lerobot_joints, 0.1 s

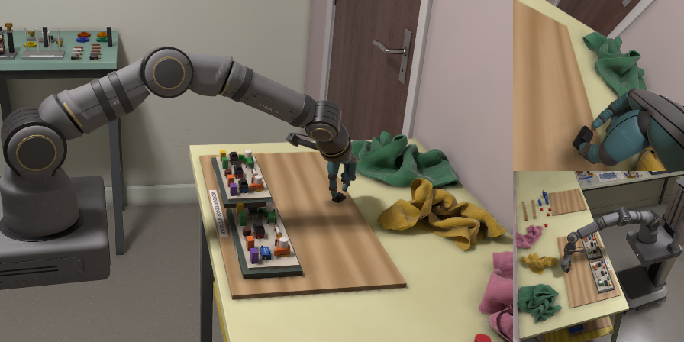R joints -8 58 -17 59 52 43 -65, 670 69 35, -1 0 -100, 82 58 -1, 15, tips 13 20 104, 13 59 105, 5 36 62. Torso joints 509. Base. Camera 169 -1134 676, 23 88 -43, 97 -23 4
{"j1.pos": -8.4, "j2.pos": 57.7, "j3.pos": -16.7, "j4.pos": 58.6, "j5.pos": 52.0, "j6.pos": 43.0, "j7.pos": -64.7, "grip.pos": 18, "thumb_x.pos": 12.7, "thumb_y.pos": 20.3, "thumb_z.pos": 104.2, "index_x.pos": 12.6, "index_y.pos": 58.5, "index_z.pos": 105.4, "middle_x.pos": 4.8, "middle_y.pos": 36.4, "middle_z.pos": 62.0, "t1.pos": 508.5, "forward.pos": 0.0, "left.pos": 0.0, "turn_left.pos": 0.0}

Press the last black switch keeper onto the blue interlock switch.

{"j1.pos": -8.3, "j2.pos": 58.3, "j3.pos": -16.6, "j4.pos": 58.8, "j5.pos": 52.6, "j6.pos": 42.4, "j7.pos": -65.5, "grip.pos": 12, "thumb_x.pos": 12.7, "thumb_y.pos": 20.3, "thumb_z.pos": 105.2, "index_x.pos": 12.6, "index_y.pos": 56.5, "index_z.pos": 105.4, "middle_x.pos": 4.8, "middle_y.pos": 36.4, "middle_z.pos": 63.0, "t1.pos": 508.5, "forward.pos": -0.1, "left.pos": 0.1, "turn_left.pos": 0.0}
